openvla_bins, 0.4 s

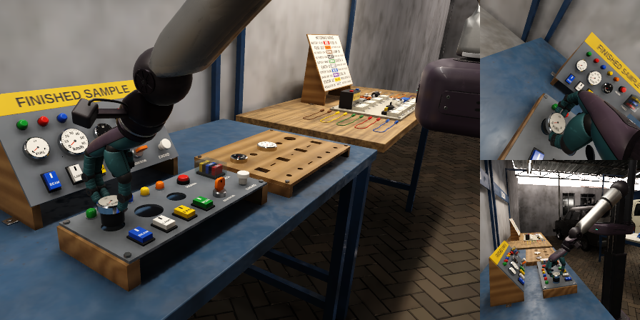R -210 63 611, -4 94 33, -82 -22 53, 39, tips 15 20 124, 24 73 125, 6 73 125, -10 43 56, -22 42 51. Base. Camera 335, 4 -94 -33

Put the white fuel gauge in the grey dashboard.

127 133 131 132 135 132 64 128 128 128 128 128 128 128 128 128 128 128 128 128 128 128 128 128 128
